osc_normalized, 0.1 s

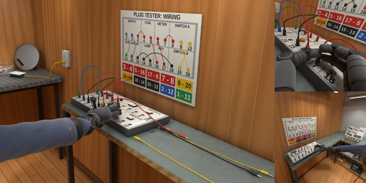R 754 2 73, 71 70 -8, 70 -68 22, 0, tips 0 -9 159, 15 6 156, -15 12 162. Base. Camera 244 -1148 546, 47 83 -30, 87 -49 1

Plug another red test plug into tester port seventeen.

[0.000, 0.000, 0.000, 0.000, 0.000, 0.000, 1.00, 0.000, 0.000, 0.000, 0.000, 0.000, 0.000, 0.000, 0.000, 0.000, 0.000, 0.000, 0.000]
